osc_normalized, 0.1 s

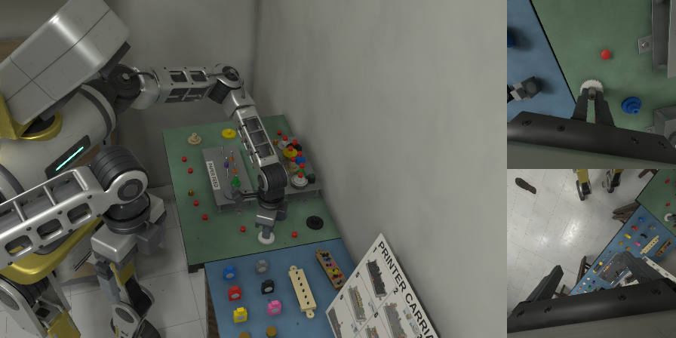R 379 -140 436, 0 0 -100, 0 100 0, 110. L 406 327 32, 0 0 -100, -21 98 0, 13. Base. Camera 733 -484 1129, -30 64 -70, 88 47 5

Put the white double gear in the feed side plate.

[0.000, 0.000, 0.000, 0.000, 0.000, 0.000, -1.00, -0.002, 0.002, 0.050, 0.000, 0.000, 0.000, 0.84, 0.000, 0.000, 0.000]
